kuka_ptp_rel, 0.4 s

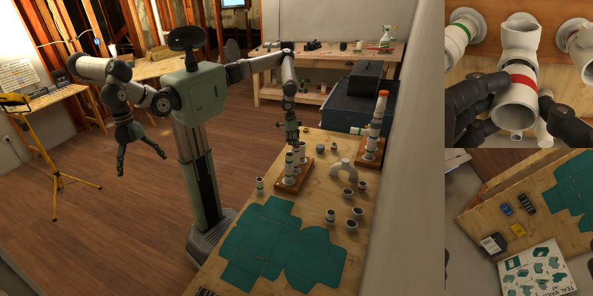R joints 11 136 -1 108 -74 42 31, 404 -497 604, 16 -1 -99, 14 99 1, 126, tips 0 -75 145, 23 74 147, 0 74 147, -23 74 147. L joints 106 75 -125 129 -65 -21 67, 420 362 247, 23 4 -97, -29 96 -3, 35, tips 0 24 144, 23 -16 144, 0 -29 147, -23 -19 146. Torso joints 913. Base. Camera 1164 -714 1102, -67 50 -55, 66 74 -13

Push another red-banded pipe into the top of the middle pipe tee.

R: PTP_REL {A1 0.07, A2 -0.01, A3 -0.04, A4 0.03, A5 -0.02, A6 0.00, A7 -0.02}
L: PTP_REL {A1 -1.60, A2 -0.55, A3 -0.39, A4 -0.77, A5 1.74, A6 -1.07, A7 -0.66}
L: GRIP(20.1)
